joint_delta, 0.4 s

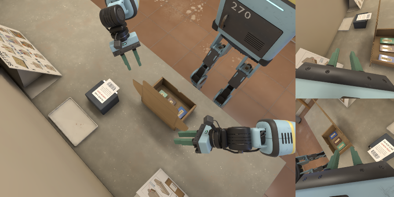R joints 74 41 -48 83 92 -85 -29, 551 -210 262, 7 57 -82, 90 -40 -20, 35. L joints 86 42 -82 84 95 -31 -59, 631 128 243, 50 -66 -56, -83 -20 -52, 34. Torso joints 497. Base. Camera 847 171 1039, -28 -28 -92, -72 69 1

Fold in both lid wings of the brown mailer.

R485454522333550471108500 L504496519430687220464500
